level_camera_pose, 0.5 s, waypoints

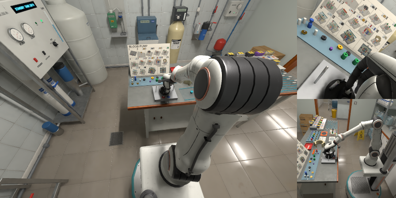R 145 610 616, -1 100 2, -11 -2 99, 14, tips 24 42 154, 24 92 156, 9 62 103, -14 57 89, -31 57 79. Base. Camera 671, 0 77 64, 100 0 0
R536652404499600502489498599014t500500500i500500500m500500500r500500500l500500500 B500500500

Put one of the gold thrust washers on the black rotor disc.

R527636409499600502489498599013t500502500i500499500m500500503r500500504l500499505
